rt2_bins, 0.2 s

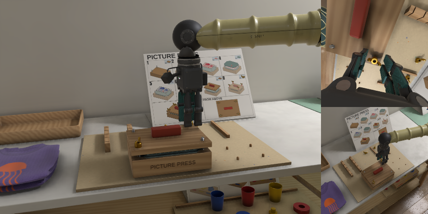R 788 21 112, -1 0 -100, 100 -6 -1, 45. Base. Camera -13 318 376, 93 -25 -26, -26 -96 -4

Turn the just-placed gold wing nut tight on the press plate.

0 128 128 129 128 128 207 153 128 128 128
